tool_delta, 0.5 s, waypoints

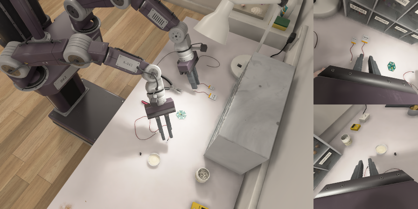R 47 807 309, 25 71 -66, -96 9 -26, 20. L 186 808 561, 37 86 -34, -44 -16 -88, 20. Camera 862, 1 87 49, 100 -1 0

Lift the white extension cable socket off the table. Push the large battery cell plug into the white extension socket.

R496499506490516495500 L500502507513502513500
